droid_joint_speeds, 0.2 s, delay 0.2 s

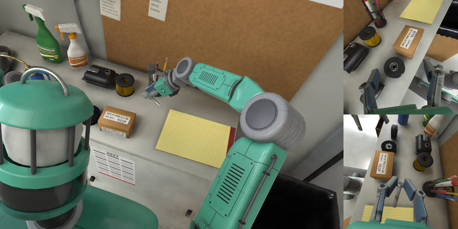R joints 132 14 41 91 0 -37 111, 545 -7 1174, 4 65 -76, 100 -7 0, 16. L joints 160 39 9 138 6 0 110, 423 220 1127, 44 -55 -71, -78 -63 0, 95. Torso joints 402. Base. Camera -45 -203 1863, 60 9 -79, 29 -95 11

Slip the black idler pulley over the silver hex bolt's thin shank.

[-0.28, 0.55, 0.43, 0.35, 0.19, 0.25, -0.41, 0.94, -0.47, 0.10, 0.15, -0.18, -0.08, 0.15, -0.14, 0.18, 0.000, 0.000, 0.000, 0.00]
